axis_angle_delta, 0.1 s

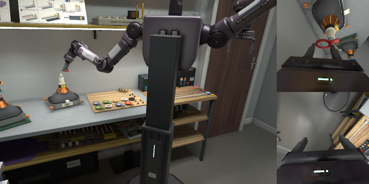R 286 -360 506, 0 0 -100, 19 98 0, 110. L 115 845 289, -22 45 -86, -90 -44 0, 52. Base. Camera -1006 -219 661, 87 34 -36, 37 -93 3

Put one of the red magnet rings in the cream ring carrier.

right position: 0.0 0.0 0.0; rotation: 0.96 0.17 -0.24 0.1
left position: -3.1 0.5 -0.3; rotation: -0.08 0.05 -1.00 0.9; gripper: 4.2
base: 0.0 0.0 0.0
